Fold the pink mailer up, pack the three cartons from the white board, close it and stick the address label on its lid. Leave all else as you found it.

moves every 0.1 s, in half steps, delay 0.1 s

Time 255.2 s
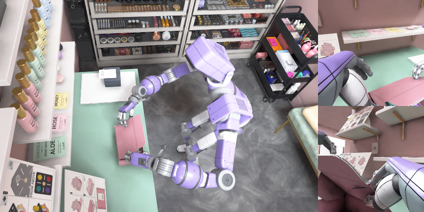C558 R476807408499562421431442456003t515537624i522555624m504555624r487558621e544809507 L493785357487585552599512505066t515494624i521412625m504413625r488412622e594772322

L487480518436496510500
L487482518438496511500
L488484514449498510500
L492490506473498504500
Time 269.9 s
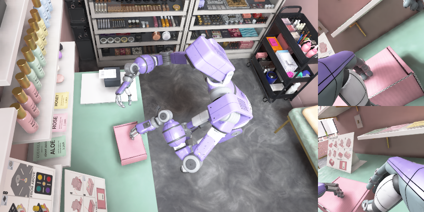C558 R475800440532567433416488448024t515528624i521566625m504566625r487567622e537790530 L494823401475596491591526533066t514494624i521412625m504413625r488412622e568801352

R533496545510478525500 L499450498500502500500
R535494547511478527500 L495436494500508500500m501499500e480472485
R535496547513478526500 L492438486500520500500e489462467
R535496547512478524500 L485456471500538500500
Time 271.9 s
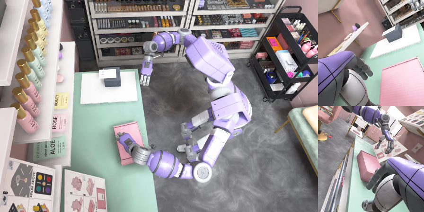C558 R504798481496597475484474405024t515528624i521566625m504566625r487567622e564771561 L479799376484597520560526424066t514494624i521413625m504413625r488412622e569773331

hold
hold
hold
B501500498
B502499491
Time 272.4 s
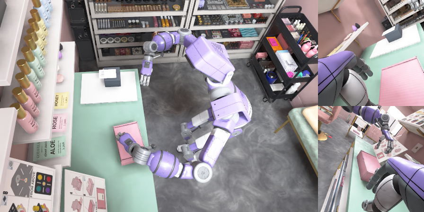C558 R504798481496597475484474405024t515528624i521566625m504566625r487567622e564771561 L479799376484597520560526424066t514494624i521413625m504413625r488412622e569773331

B504499481
B507498470
B509497460
R498502501 L498502501 B511496452
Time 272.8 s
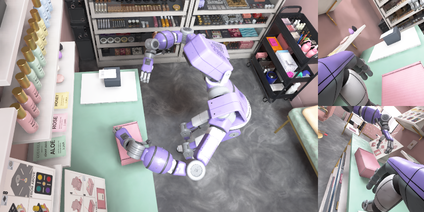C558 R504798488494597475477474406024t515528624i521566625m504566625r487567622e568771564 L472799386485597522554526420066t514494624i521413625m504413625r488412622e561773334

B512496445
B514495438
B515495433
B516494428
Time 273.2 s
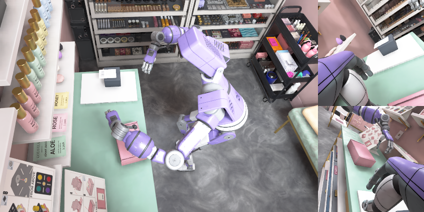C558 R508798509490597476461474412024t515528624i521566625m504566625r487567622e583770571 L458799413489597524540526412066t514494624i521413625m504413625r488412622e538773346

B517494423
B518493420
B518494422
B517494422
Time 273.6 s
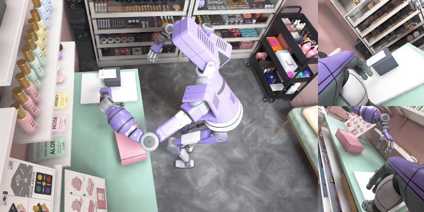C558 R517798534484597479441474423024t515528624i521566625m504566625r487567622e605770577 L447799453495597526518526405066t514494624i521413625m504413625r488412622e509773368

B517494423
B517494426
B516494431
R500500500 B514495437
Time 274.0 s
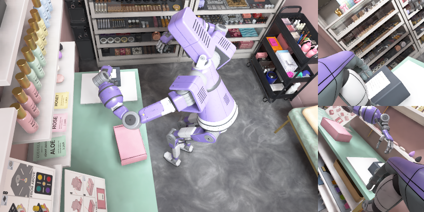C558 R532798556480597483425474439024t515528624i521566625m504566625r487567622e628770577 L445799493501597526495526404066t514494624i521413625m504413625r488412622e486773397

B512495442
B511496451
B509497460
B507498468
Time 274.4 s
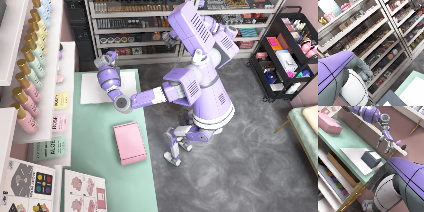C558 R546798569477597487416474452024t515528624i521566625m504566625r487567622e645770574 L449799521505597525480526406066t514494624i521413625m504413625r488412622e473773421

B505499479
B503499489
hold
hold
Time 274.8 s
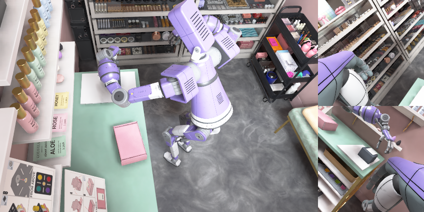C558 R551798573477597488414474457024t515528624i521566625m504566625r487567622e652770572 L452799531507597525474526407066t514494624i521413625m504413625r488412622e469773431

hold
hold
hold
Rt500497500i500503500m500503500r500502500 L480508459520496497500t501496500i500503500m500503500r500503500
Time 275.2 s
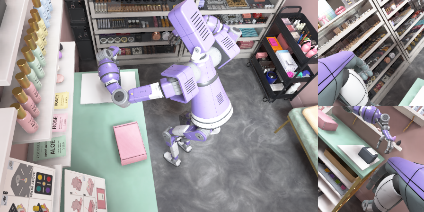C558 R551798572477597488414474457024t515528624i521566625m504566625r487567622e651770572 L452799530507597525475526407066t514494624i521413625m504413625r488412622e469773431

L460514417539492492500t501490500i500509500m500508500r500508500
L450516399547488491500t500487500i500512500m500512500r500512500
L448516403548488493500t500488500i500512500m500512500r500512500
L448518403548488493500t500494500r500507500
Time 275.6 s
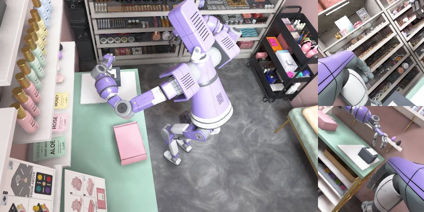C558 R551798572477597488414474457029t515525624i521569625m504569625r487569622e651770572 L444801515509586551482552416046t515483624i521422625m504422626r488422622e475777415

L448518406548488493500t501494499m500502499r500505500
L450518405547488491500t500502500m500502500r500502500e549570494
L453522412545490492500t500498501i500503500m500503500r500503500e544582526
L460544447536492494500t500501501i500501500m499500500e525570557
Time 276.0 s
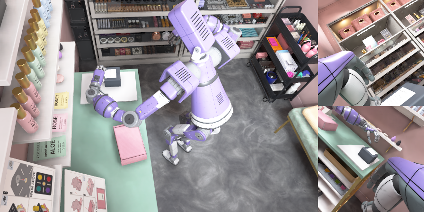C558 R551798572477597488414474457029t515525624i521569625m504569625r487569622e652770572 L432804496508562578493579439036t515479624i521428625m504428625r488428622e485788407

L473560491527498496500t501487498i500507499m500503499e500546574
L478568515522500498500t500498500i500501500m500501500e483524585
L481564518519500498500t500493499i500504500m500503500
L490538513512500498500t499504501i500498501m500500501
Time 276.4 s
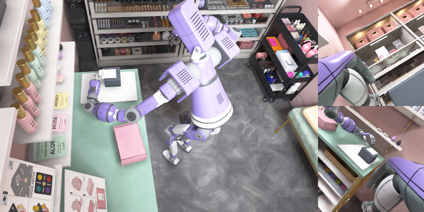C558 R551798573477597488414474457029t515525624i521569625m504569625r487569622e651771572 L426816493507544590496590456026t516473624i521432625m504430625r488430622e487799421

L498514507
Li500498500
hold
L500500503
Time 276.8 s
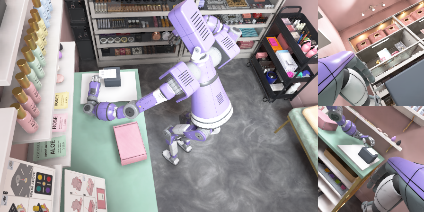C558 R551798572477597488414474457029t515525624i521569625m504569625r487569622e651770572 L425819495507541591497591460030t515475624i521431626m504430626r488430622e484798429

L502500519
L503500536
L503500539
L501500533
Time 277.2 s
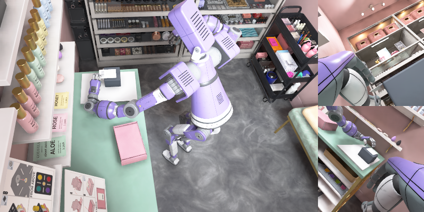C558 R551798573477597488414474457029t515525624i521569625m504569625r487569622e651770572 L426819500508541591497591459030t515476624i521431625m504430626r488430622e484799431

L500500528
L502500524
L502500516
hold
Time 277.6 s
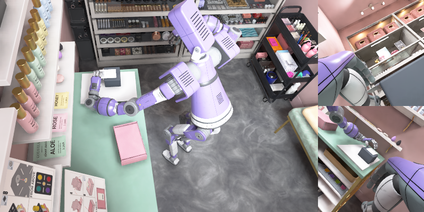C558 R551798573477597488414474457029t515525624i521569625m504569625r487569622e651770572 L426819506507541591497591459030t515476624i521431625m504430626r488430622e484800435

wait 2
Lt500495500i500505500m500506500r500505500
hold
Lt500495500i500505500m500506500r500505500
Lt500495500i500505500m500506500r500505500
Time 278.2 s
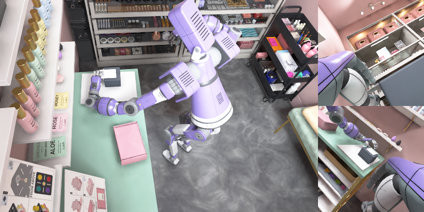C558 R551798573477597488414474457029t515525624i521569625m504569625r487569622e651770572 L426819506507541591497591459023t515472624i521434625m504435626r488434622e484800435

Lt500496500i500505500m500506500r500505500
Lt500496500i500505500m500506500r500505500
Lt500496500i500505500m500506500r500505500
Lt500496500i500505500m500506500r500505500
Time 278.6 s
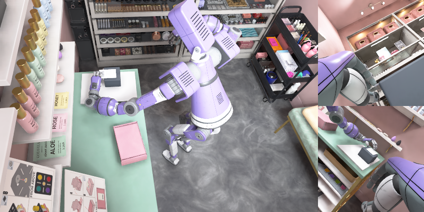C558 R551798573477597488414474457029t515525624i521569625m504569625r487569622e651770572 L426819506507541591497591459011t515467624i521440626m504442626r488439622e484800435

Lt500495500i500506500m500506499r500505500
Lt500495500i500506500m500502499r500505500
Lt500495500i500505500r500505500
L500502500t500495500i500501499
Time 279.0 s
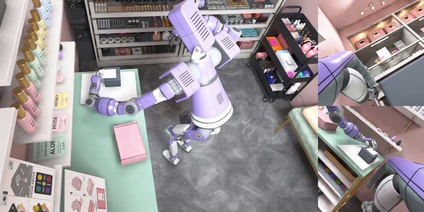C558 R551798573477597488414474457029t515525624i521569625m504569625r487569622e651770572 L426819506507541591497591459001t515462625i521446626m504446626r488446622e484800435

Lt500493498i500506498m500504499r500506500
Lt501486494i499511495m500506497
Lt502479490i499514494m501508497
Li499512494m501506497
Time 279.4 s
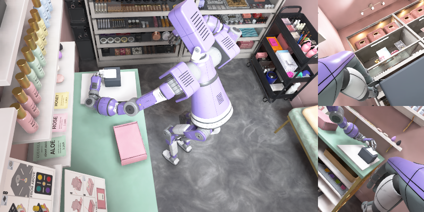C558 R551798573477597488414474457029t515525624i521569625m504569625r487569622e651770572 L426818506507541591497591459000t516461625i521448626m504448625r487452622e484800435

L499504498500500500500
hold
Lt501481492i498513494
Lm500507497
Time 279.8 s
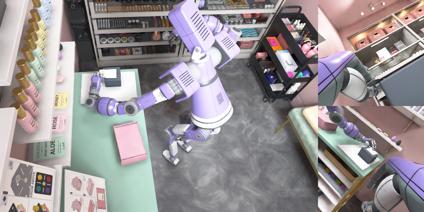C558 R551798573477597488414474457029t515525624i521569625m504569625r487569622e651770572 L426819506507540591497591460000t516459624i522448626m504447625r488453622e484800435

hold
L497496500
L500486500
L503474500
L506468501
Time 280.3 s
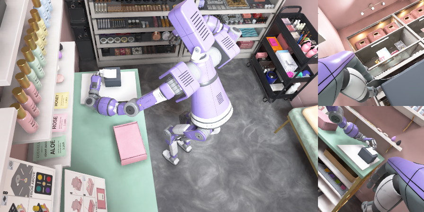C558 R551798573477597488414474457029t515525624i521569625m504569625r487569622e651770572 L426817506507541591497591459000t516459624i522448626m504448625r488453622e485800434

L507466499
L508464501
L511460501e506500469
L514456502
